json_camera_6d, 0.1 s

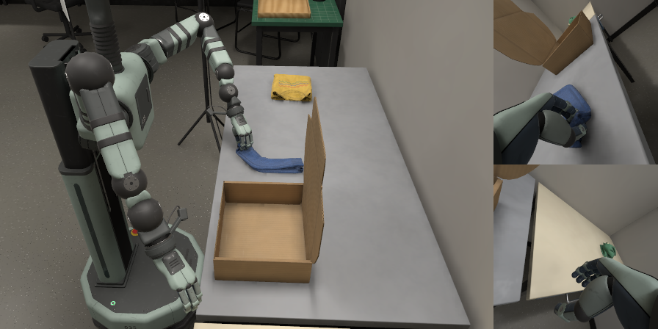R -130 278 903, 0 78 63, 66 47 -58, 50, tips 13 8 104, 17 70 105, 3 71 105, -11 71 102. L -21 -64 1533, 3 82 57, -52 -48 71, 3, tips 13 -33 102, 17 -49 104, 4 -50 104, -11 -49 102. Base. Camera 1702, 0 -78 -63
{"right": {"position": [-0.130, 0.278, 0.903], "rotation": [0.751, -0.418, 0.512, 0.661, 0.472, -0.584], "gripper": 0.050, "thumb": [0.013, 0.008, 0.104], "index": [0.017, 0.070, 0.105], "middle": [0.003, 0.071, 0.105], "ring": [-0.011, 0.071, 0.102]}, "left": {"position": [-0.021, -0.064, 1.533], "rotation": [-0.852, 0.320, -0.415, -0.523, -0.475, 0.707], "gripper": 0.003, "thumb": [0.013, -0.033, 0.102], "index": [0.017, -0.049, 0.104], "middle": [0.004, -0.050, 0.104], "ring": [-0.011, -0.049, 0.102]}, "base": [0.000, 0.000, 0.000]}

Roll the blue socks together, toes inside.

{"right": {"position": [-0.130, 0.278, 0.904], "rotation": [0.751, -0.417, 0.512, 0.661, 0.472, -0.584], "gripper": 0.050, "thumb": [0.013, 0.009, 0.104], "index": [0.018, 0.069, 0.106], "middle": [0.003, 0.070, 0.105], "ring": [-0.011, 0.072, 0.102]}, "left": {"position": [-0.020, -0.062, 1.533], "rotation": [-0.851, 0.319, -0.416, -0.524, -0.478, 0.705], "gripper": 0.000, "thumb": [0.015, -0.042, 0.099], "index": [0.017, -0.043, 0.102], "middle": [0.004, -0.047, 0.104], "ring": [-0.011, -0.047, 0.102]}, "base": [0.000, 0.000, 0.000]}
